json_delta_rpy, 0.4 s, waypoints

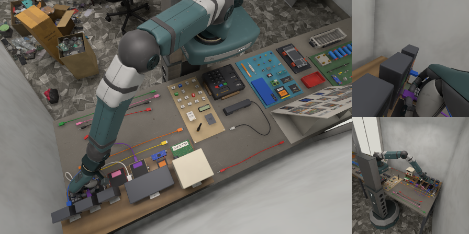R 408 -651 909, 42 -6 -91, -4 -100 5, 5, tips 17 32 107, 18 59 109, 6 46 62. Base. Camera 520 -355 1690, -33 18 -93, 40 92 3

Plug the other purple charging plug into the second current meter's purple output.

{"arm": {"position": {"x": 6.5, "y": 0.2, "z": -0.6}, "rotation": {"roll": 0.1, "pitch": -0.1, "yaw": 0.0}, "grip": 0.00, "thumb": {"thumb_x": 1.8, "thumb_y": 16.2, "thumb_z": -9.2}, "index": {"index_x": 4.0, "index_y": -16.8, "index_z": -11.0}, "middle": {"middle_x": 0.0, "middle_y": 0.0, "middle_z": 0.1}}}
